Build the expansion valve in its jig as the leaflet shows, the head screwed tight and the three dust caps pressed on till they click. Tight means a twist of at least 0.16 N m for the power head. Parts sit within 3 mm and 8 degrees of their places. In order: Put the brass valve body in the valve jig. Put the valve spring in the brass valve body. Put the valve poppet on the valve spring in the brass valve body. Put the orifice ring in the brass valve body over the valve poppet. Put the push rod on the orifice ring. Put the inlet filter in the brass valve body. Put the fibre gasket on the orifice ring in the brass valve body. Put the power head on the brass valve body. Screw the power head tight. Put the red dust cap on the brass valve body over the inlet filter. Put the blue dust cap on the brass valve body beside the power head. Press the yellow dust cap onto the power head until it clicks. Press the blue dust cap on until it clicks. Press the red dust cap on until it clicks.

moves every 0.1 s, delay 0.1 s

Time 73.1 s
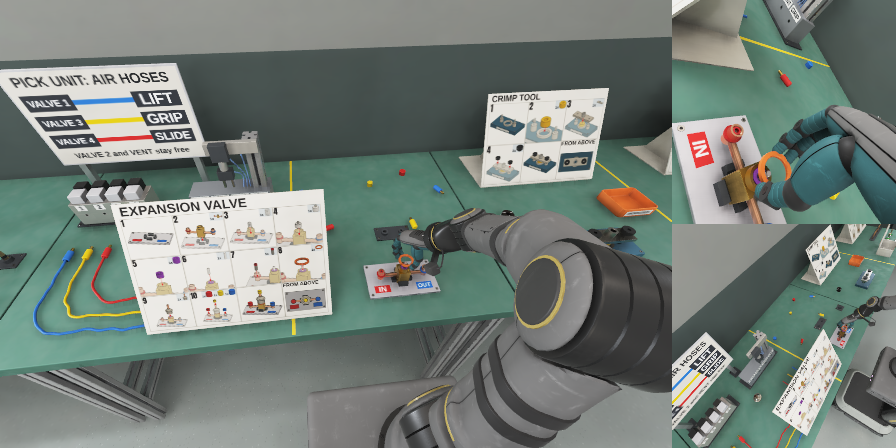C546 R545643357500600500439500579030t513517605i518559605m503560605e551549277

R499516500
R500515500
R500512501
R500510501
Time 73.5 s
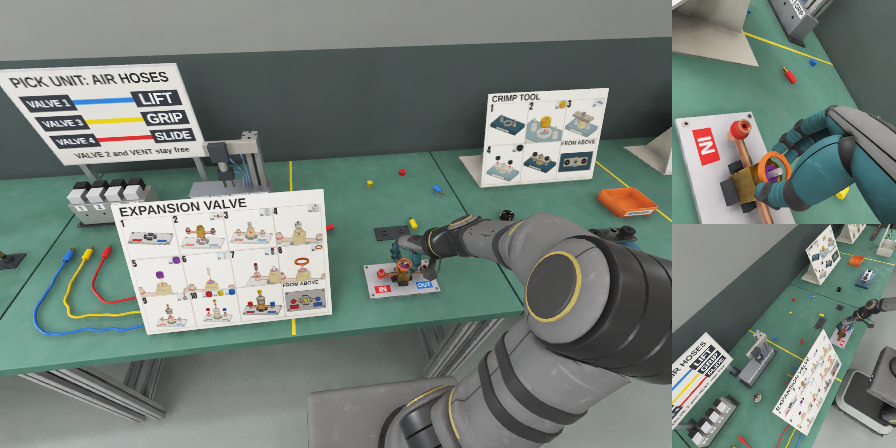C546 R544647357500600500439500579030t513517605i518559605m503560605e555550279

R500510501
R500508500
hold
hold
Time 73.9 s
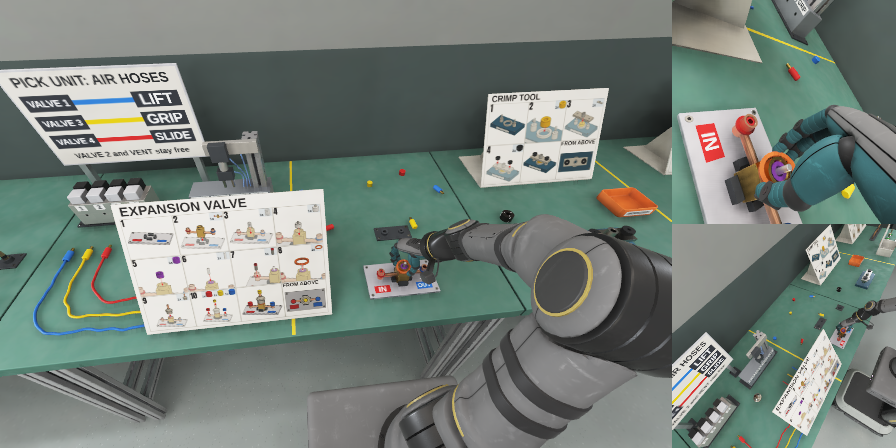C546 R544650357500600500439500579027t513518605i518558605m503558605e557551280

Ri500496499m500498500
hold
hold
Rt500503500i500498500m500499500
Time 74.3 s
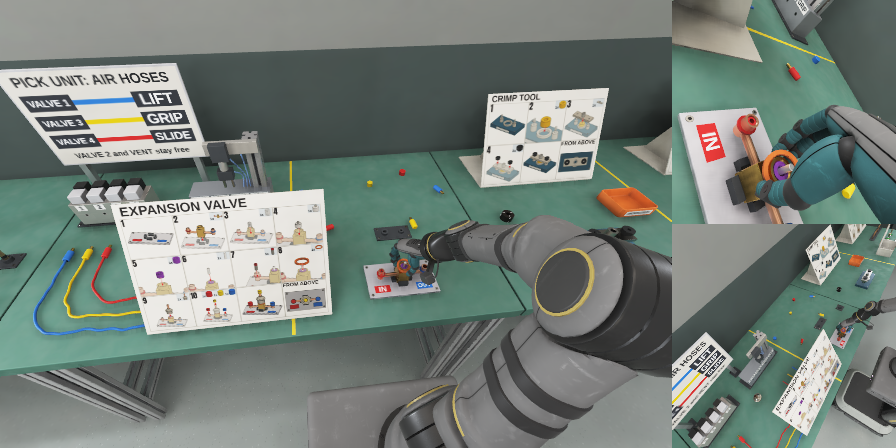C546 R544650357500600500439500579026t513519605i518557605m503557605e557551280

Rt499500500i500501500m500501500
Rt500499500i500502500
Rt500499500i500503500m500502500
Rt500498500i500503500m500503500
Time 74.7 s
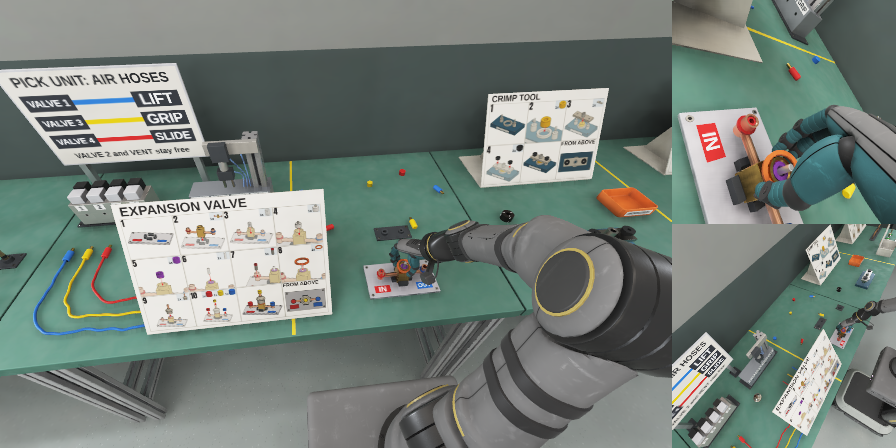C546 R544650357500600500439500579029t513517605i518558605m503558605e557551280

Rt500497500i500503500m500504500
Rt500492499i499510500m500509500
Rt500494499i499511500
Ri499507500
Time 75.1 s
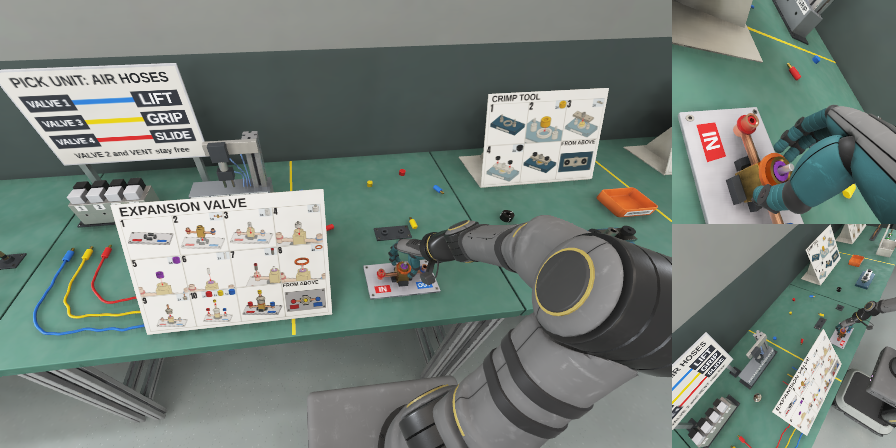C546 R544650357500600500439500579043t513511604i518568605m503566605e557551280

Rt500499500i500501500
hold
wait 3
R500489501
R500477501500501500500t500498500i500502500m500503500
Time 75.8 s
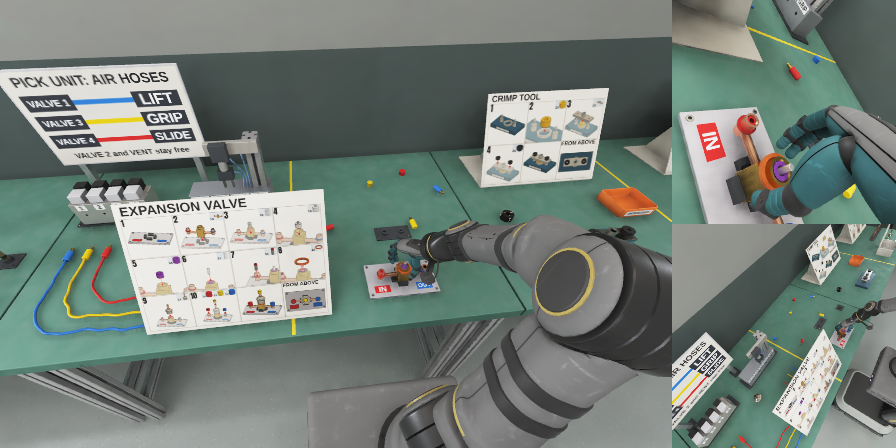C546 R544650357500600500439500579046t513510604i518569605m503568605e557551280

R501466502500505500500t500495500i500505500m500505500
R501460503500511500500
R502459506500517500500
R502460509500522500500
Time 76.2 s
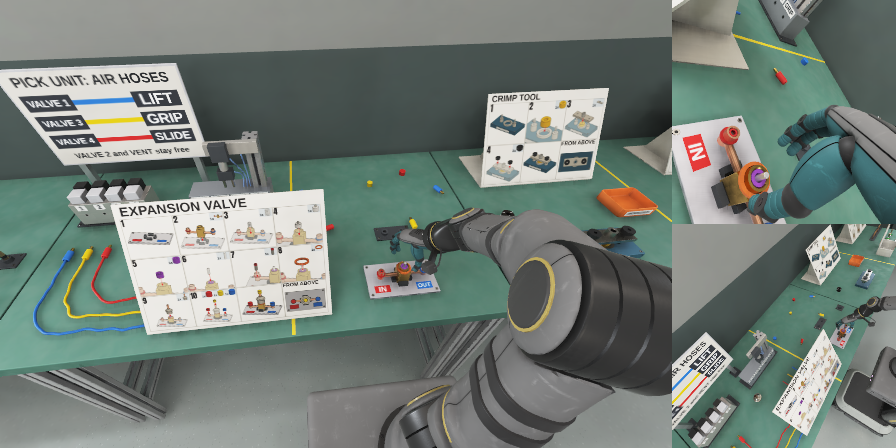C546 R544640358500600500444500583054t513506604i518573605m503573605e549549276

R504463513500525500500
R505465518500526501500
R507468522500526501500
R508470526500527500500
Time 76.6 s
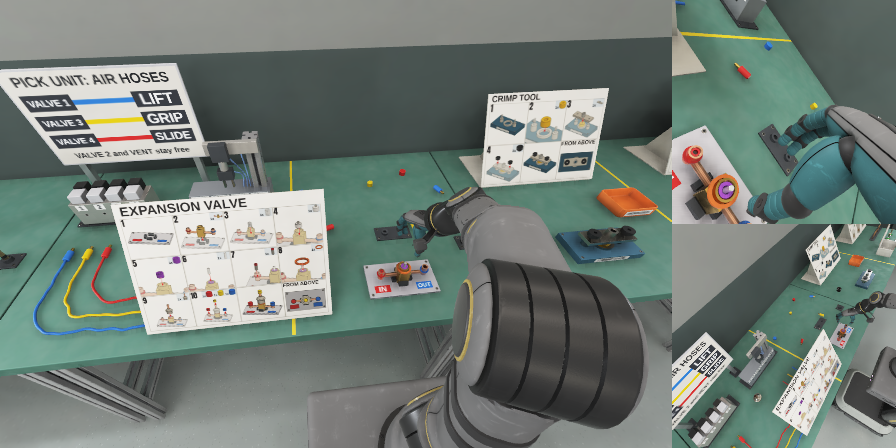C546 R546628362500600500467500594055t513505604i518574605m503573605e536548272

R509474529500527500500e497501505
R509478531499527500500
R509481530500525500500
R509482530501523500500e546502509
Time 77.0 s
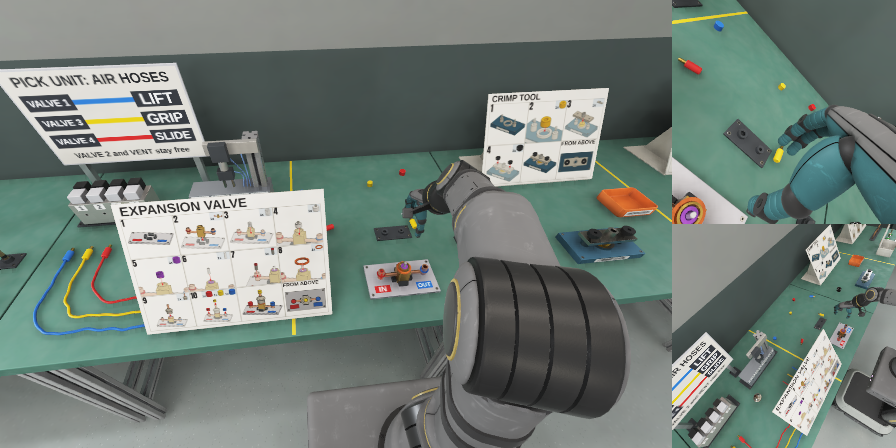C546 R548620371500600498497502600055t513505604i518574605m503573605e536548274

R509483531502522500500
R509485534502523500500
R511490537501525499500
R512493539501527499500
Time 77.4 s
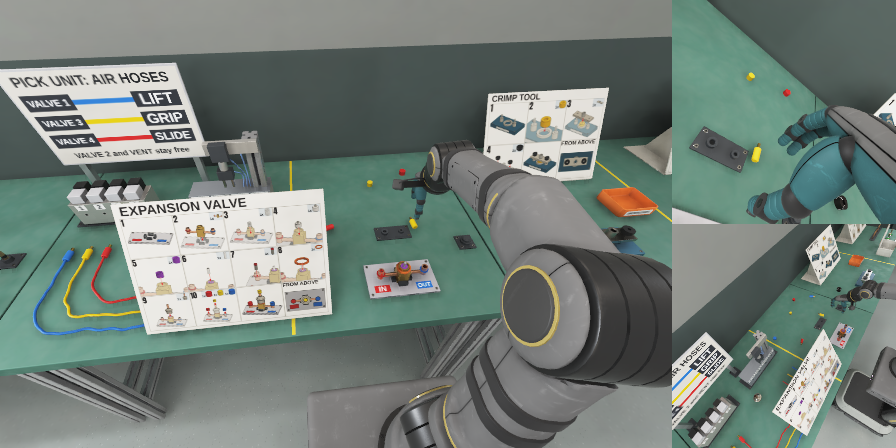C546 R551615381499600499521501598055t513505604i518574605m503573605e550549279

R513495539501528499500
R513496539501528499500
R513497539500527499500
R512499539500527499500
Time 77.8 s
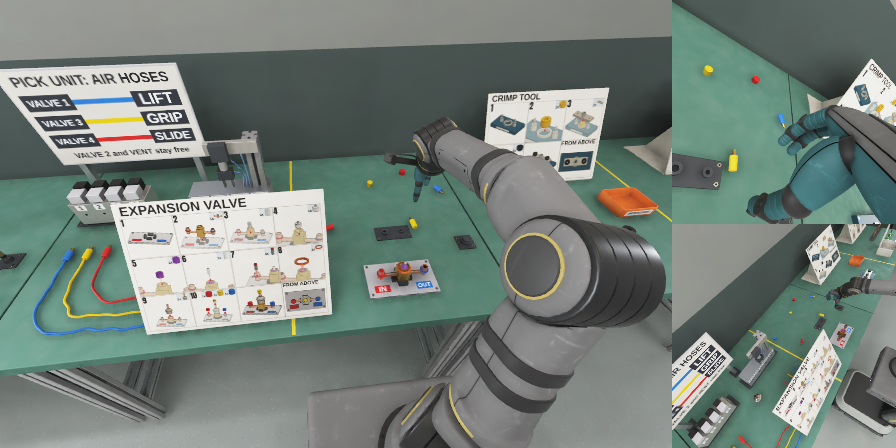C546 R554613393499600499548501588055t513505604i518574605m503573605e555555291

R512502536500524499500
R510506532500518499500
R508508525501512499500
R505506516501506499500
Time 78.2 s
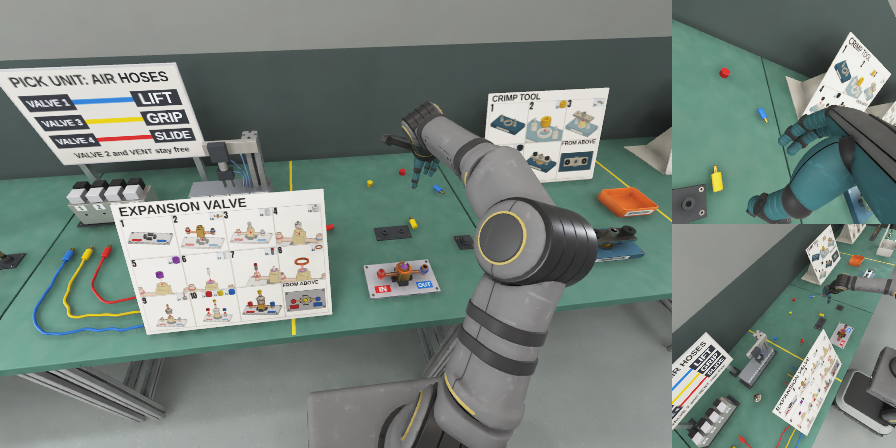C546 R557615403499600499566501575055t513505604i518574605m503573605e555562304

hold
hold
hold
hold
B500501500
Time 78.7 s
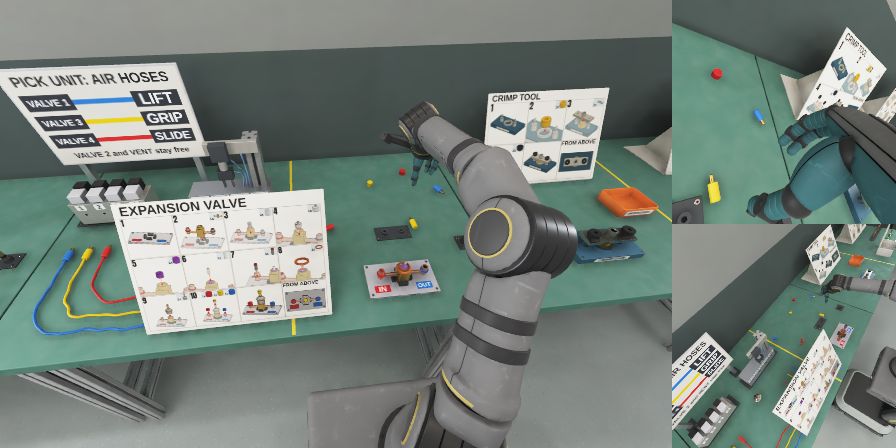C546 R558615405500600500567500574055t513505604i518574605m503573605e555564306

B500505500
B501511500
B501519500
B501526500
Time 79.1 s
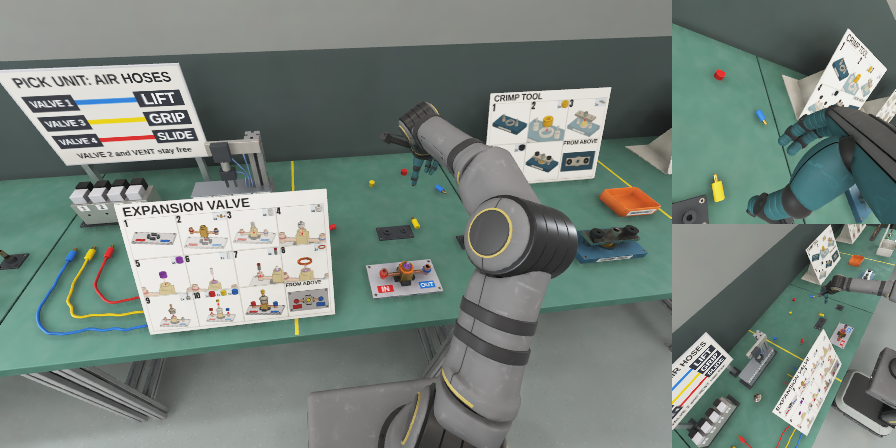C546 R558616405499600500567500574055t513505604i518574605m503573605e554564306

B501533500
B502539500
B502545500
B502550500
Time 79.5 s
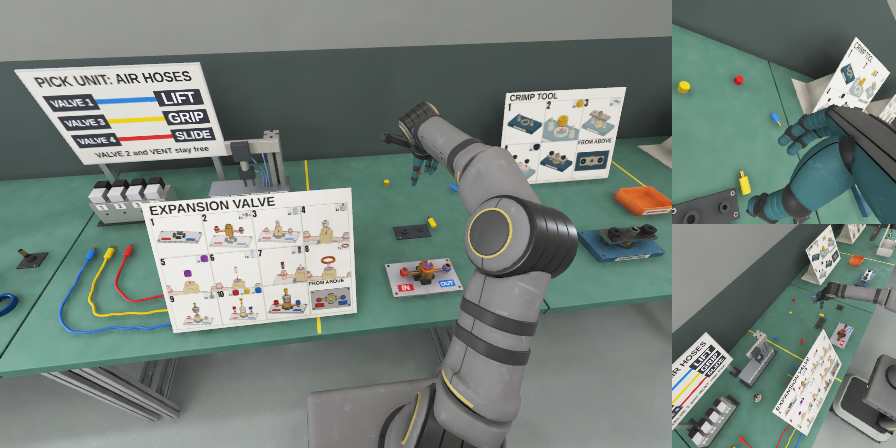C546 R558616405500600500567500574055t513505604i518574605m503573605e554564306

B502556500
B503561500
B503565500
B503568500
